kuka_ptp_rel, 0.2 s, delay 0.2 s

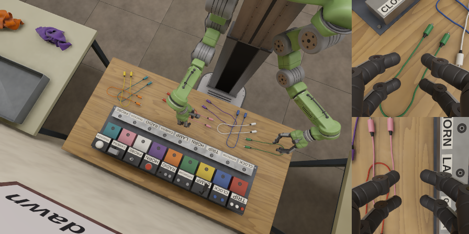R joints 3 -16 65 61 72 -142 58, 483 -155 155, 0 26 -97, 100 0 0, 24, tips 18 -20 146, 18 20 147, -18 20 147, -18 -20 147. L joints 50 -29 64 63 82 -126 44, 412 357 118, 41 -44 -80, -73 -68 0, 24, tips 18 20 147, 18 -20 147, -18 -20 147, -18 20 147. Torso joints 786. Base. Camera 750 -108 1237, -23 -10 -97, -40 92 0

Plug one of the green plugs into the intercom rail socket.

R: PTP_REL {A1 -0.01, A2 0.00, A3 0.16, A4 -0.09, A5 0.10, A6 -0.13, A7 0.13}
R: GRIP(24.1)
L: PTP_REL {A1 -1.50, A2 1.00, A3 -1.51, A4 -3.33, A5 5.85, A6 -2.42, A7 -3.34}
L: GRIP(24.7)
